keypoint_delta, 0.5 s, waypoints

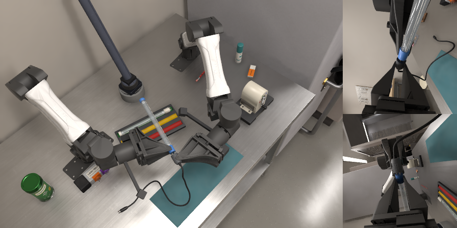R -75 802 387, 92 8 39, -9 100 1, 18. L -41 804 364, -67 4 -74, -1 100 6, 20. Camera 985, -7 84 54, 100 8 0

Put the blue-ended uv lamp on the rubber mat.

R500499500499505500500496499 L500499500498495501498504502
